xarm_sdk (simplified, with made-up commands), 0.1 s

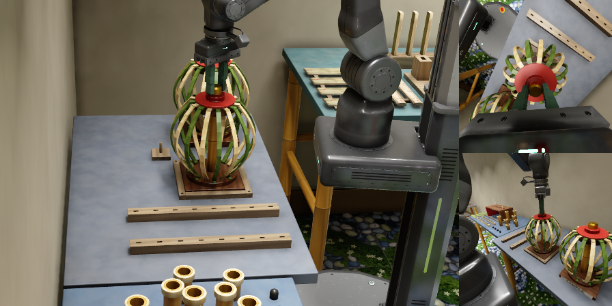R 445 87 1022, 0 0 -100, 69 73 0, 29. Base. Camera 410 1807 1742, 0 -89 -46, -100 -2 5
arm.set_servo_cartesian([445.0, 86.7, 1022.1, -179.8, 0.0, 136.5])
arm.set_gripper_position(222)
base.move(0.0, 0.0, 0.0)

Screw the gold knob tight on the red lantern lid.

arm.set_servo_cartesian([445.1, 86.2, 1021.9, -179.9, 0.2, 109.0])
arm.set_gripper_position(0)
base.move(0.2, 0.2, 0.0)
